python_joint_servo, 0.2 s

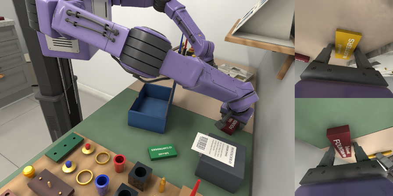R joints 84 30 66 56 -43 -43 -33, 689 -173 19, 33 44 -84, -80 60 0, 59. L joints 94 14 54 68 -79 -47 59, 655 75 17, 39 -10 -91, 25 97 0, 72. Torso joints 806. Base. Camera 354 -730 466, -2 82 -57, 99 8 8
right.servo_j([1.464, 0.518, 1.150, 0.980, -0.742, -0.753, -0.577])
right.gripper.move(0.059)
left.servo_j([1.636, 0.247, 0.934, 1.194, -1.380, -0.817, 1.025])
left.gripper.move(0.072)
torso.move(0.806)
base.move(0.000, 0.000, 0.000)

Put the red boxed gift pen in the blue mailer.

right.servo_j([1.464, 0.518, 1.149, 0.980, -0.742, -0.752, -0.577])
right.gripper.move(0.057)
left.servo_j([1.635, 0.245, 0.935, 1.191, -1.378, -0.818, 1.023])
left.gripper.move(0.071)
